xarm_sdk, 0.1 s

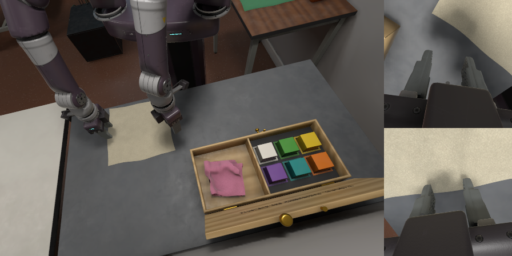R 442 -202 824, 0 0 -100, 95 31 0, 42. L 428 80 890, 0 0 -100, -70 -71 0, 44. Base. Camera 732 252 1475, -45 -15 -88, -13 99 -10
right.set_servo_cartesian([441.9, -201.6, 823.5, -179.9, -0.1, 108.3])
right.set_gripper_position(383)
left.set_servo_cartesian([427.7, 79.5, 889.8, -179.7, 0.0, -44.6])
left.set_gripper_position(400)
base.move(0.0, 0.0, 0.0)

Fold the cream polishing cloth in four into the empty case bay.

right.set_servo_cartesian([442.1, -201.2, 816.5, -180.0, 0.0, 108.3])
left.set_servo_cartesian([407.8, 58.8, 880.0, -179.8, 0.1, -53.1])
base.move(0.1, 0.1, 0.0)
